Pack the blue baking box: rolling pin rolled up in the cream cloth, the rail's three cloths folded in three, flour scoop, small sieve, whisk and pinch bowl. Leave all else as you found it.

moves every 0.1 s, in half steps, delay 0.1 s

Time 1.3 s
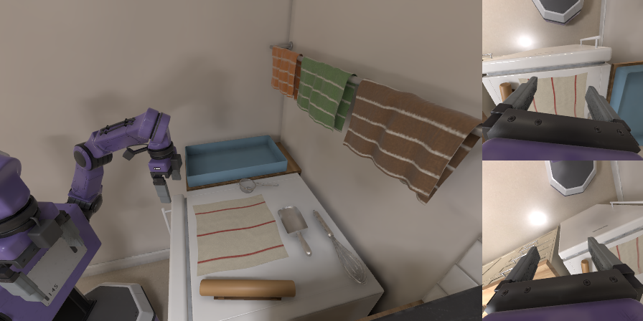C534 R409599308500600500505500600094e345590279 L441615380500600500506500600094e371597407

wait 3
Re501494487 Le495488503
R500502500
Re503486473 L500500500e489472508
Re504484470 Le487468509
Re503480466 Le485460510
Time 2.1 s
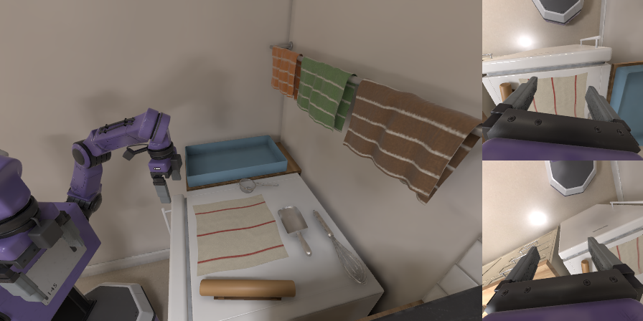C534 R409599308500600500506500600094e345589277 L441615380500600500506500600094e371596408

Re505478465 L500502500e485458510
Re503476463 Le485454510
Re503472463 Le485452510
Re503470463 Le485448510
Re505468462 Le485444510
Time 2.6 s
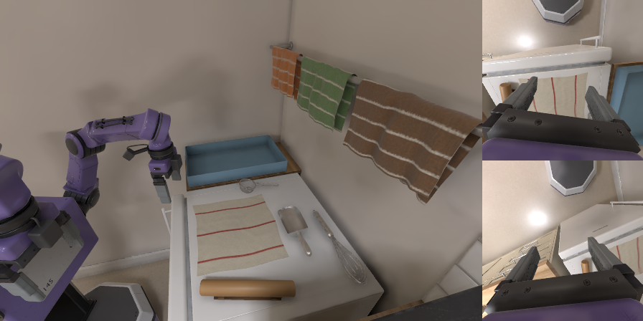C534 R409599308500600500506500600094e346584270 L441615380500600500506500600094e368587410

Re505466462 Le486442512
Re505464462 Le488440511
Re505462462 Le490440510
Re506462464 Le491438509
Re506462467 Le493438507
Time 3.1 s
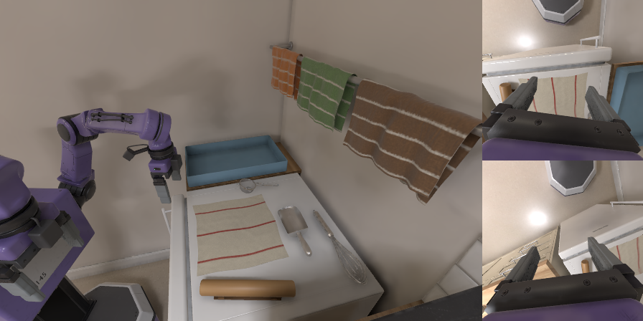C534 R409599308500600500506500600094e347578262 L441615380500600500506500600094e365576412

Re507462468 Le496440508
Re506462471 Le497442507
Re508462473 Le497442507
Re506462474 Le499442506
Re507462475 Le501442504
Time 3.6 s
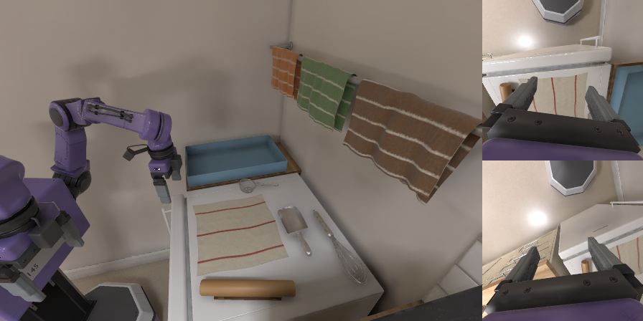C534 R409599308500600500505500600094e348570256 L441615380500600500506500600094e364564413

Re507462475 Le502444503
Re508462477 Le504444502
Re508462477 Le504444502
Re509460479 Le506444501
Re509460479 Le506444501
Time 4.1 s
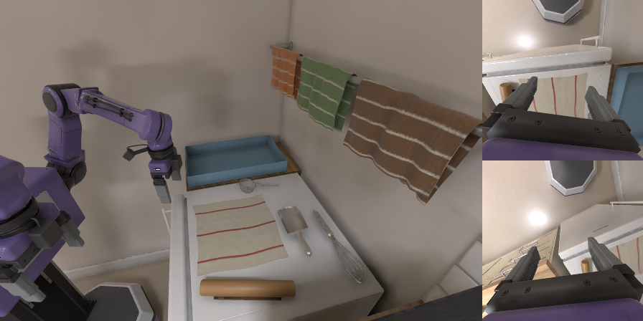C534 R409599308500600500505500600094e350562251 L441615380500600500506500600094e365553414

Re509460481 Le507446500
Re509462481 Le510448500
Re510462483 Le510448500
Re510466486 Le510454500
Re508470487 Le509460499
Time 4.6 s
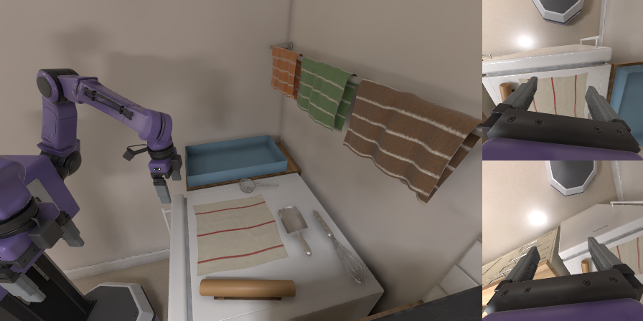C534 R409599308500600500506500600094e352554248 L441615380500600500506500600094e367542414

Re507474490 L500498500e508466497
R500498500e506478491 Le506470498
Re505480494 Le506476498
hold
Re502488496 Le504484499
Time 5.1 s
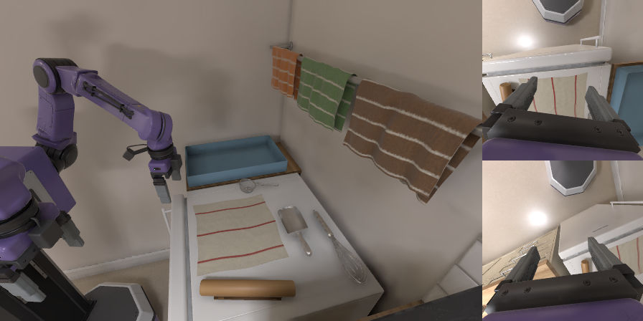C534 R409599308500600500505500600094e353549246 L441615380500600500506500600094e368535414

R500496500 L498498501
hold
hold
hold
hold
R500500500 B505500504
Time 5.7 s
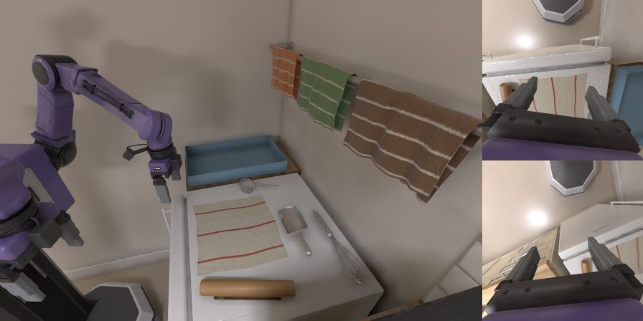C534 R409599308500600500505500600094e353548245 L441615380500600500506500600094e369533414

B516500512
B531501524
B544501534
R512504504 B553502540
R508502504 L508504504 B559502545
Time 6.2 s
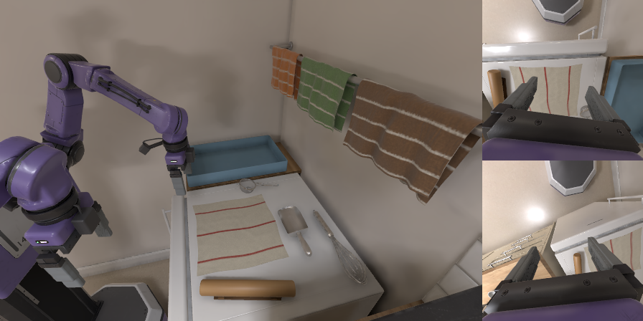C534 R426599315501600500498500600094e372548248 L453614389500600500498500600094e377533417

B561503547
B559503545
B553502540
B544501532
B532501523
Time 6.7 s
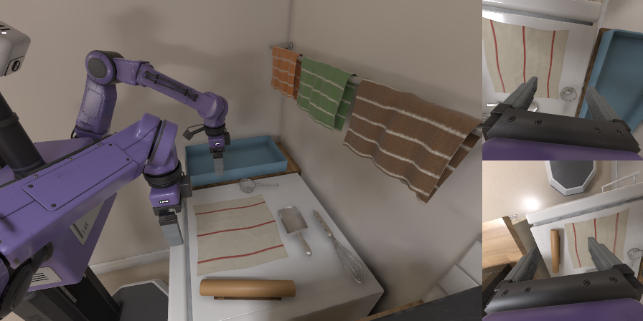C534 R463599336500600500482500598094e420547260 L477615413500600500482500598094e396533427

B517501514
R489496495 L492494496
R489496495 L491494494
hold
hold
